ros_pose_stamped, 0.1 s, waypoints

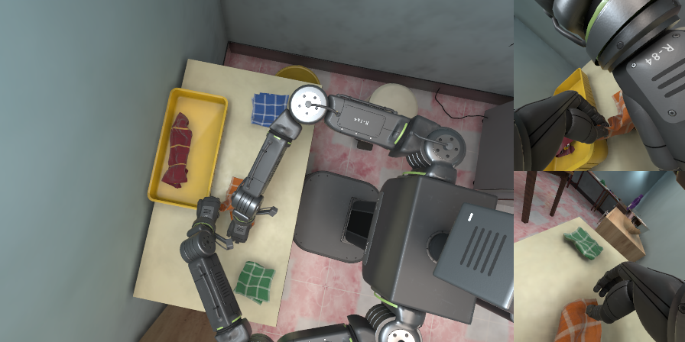R 452 121 52, 0 0 -100, 3 100 0, 22, tips 13 22 105, 17 56 105, 3 57 105, -10 58 102, -23 59 92. L 556 72 81, 0 0 -100, -18 98 0, 0, tips 11 -33 105, 18 -40 105, 3 -40 106, -10 -38 102, -23 -40 92. Base. Camera 443 -5 995, 2 -7 -100, -96 -27 0
right_pose: {position: {x: 0.4521, y: 0.1209, z: 0.0522}, orientation: {x: -0.015, y: -1.000, z: -0.002, w: 0.000}}
right_gripper: {position: 0.0220}
right_thumb: {thumb_x: 0.0129, thumb_y: 0.0220, thumb_z: 0.1046}
right_index: {index_x: 0.0174, index_y: 0.0564, index_z: 0.1054}
right_middle: {middle_x: 0.0034, middle_y: 0.0567, middle_z: 0.1052}
right_ring: {ring_x: -0.0101, ring_y: 0.0575, ring_z: 0.1024}
right_little: {little_x: -0.0235, little_y: 0.0587, little_z: 0.0916}
left_pose: {position: {x: 0.5561, y: 0.0719, z: 0.0807}, orientation: {x: 0.091, y: -0.996, z: -0.001, w: 0.002}}
left_gripper: {position: 0.0000}
left_thumb: {thumb_x: 0.0112, thumb_y: -0.0333, thumb_z: 0.1047}
left_index: {index_x: 0.0178, index_y: -0.0400, index_z: 0.1048}
left_middle: {middle_x: 0.0033, middle_y: -0.0400, middle_z: 0.1062}
left_ring: {ring_x: -0.0104, ring_y: -0.0381, ring_z: 0.1023}
left_little: {little_x: -0.0227, little_y: -0.0400, little_z: 0.0922}
base: {forward: 0.0000, left: 0.0000, turn_left: 0.000}

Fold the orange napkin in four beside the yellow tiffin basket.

right_pose: {position: {x: 0.4577, y: 0.1226, z: 0.0458}, orientation: {x: -0.016, y: -1.000, z: -0.002, w: 0.000}}
right_gripper: {position: 0.0219}
right_thumb: {thumb_x: 0.0130, thumb_y: 0.0220, thumb_z: 0.1046}
right_index: {index_x: 0.0174, index_y: 0.0563, index_z: 0.1054}
right_middle: {middle_x: 0.0034, middle_y: 0.0566, middle_z: 0.1052}
right_little: {little_x: -0.0234, little_y: 0.0586, little_z: 0.0916}
left_pose: {position: {x: 0.5557, y: 0.0720, z: 0.0805}, orientation: {x: 0.100, y: -0.995, z: -0.001, w: 0.002}}
left_gripper: {position: 0.0003}
left_thumb: {thumb_x: 0.0167, thumb_y: -0.0642, thumb_z: 0.0883}
left_index: {index_x: 0.0154, index_y: -0.0235, index_z: 0.0965}
left_middle: {middle_x: 0.0041, middle_y: -0.0303, middle_z: 0.1007}
left_little: {little_x: -0.0226, little_y: -0.0399, little_z: 0.0922}
base: {forward: -0.0004, left: 0.0004, turn_left: 0.000}
